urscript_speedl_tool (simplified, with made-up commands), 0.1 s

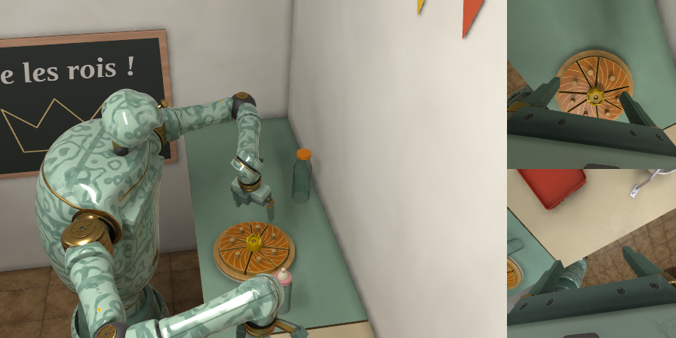R 19 1042 680, 0 100 0, -14 0 -99, 110. L 13 1148 1272, 12 98 16, 83 -1 -56, 110. Base. Camera 1293, 0 61 79, 100 -1 0

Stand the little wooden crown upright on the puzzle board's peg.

right: speedl(in_tool([0.000, 0.000, 0.000, 0.00, 0.00, 0.00]), a=5)
right: rq_move(0)
left: speedl(in_tool([0.172, -0.100, -0.079, 0.00, 0.04, 0.02]), a=5)
left: rq_move(0)
set_base([0.000, 0.000, 0.00])
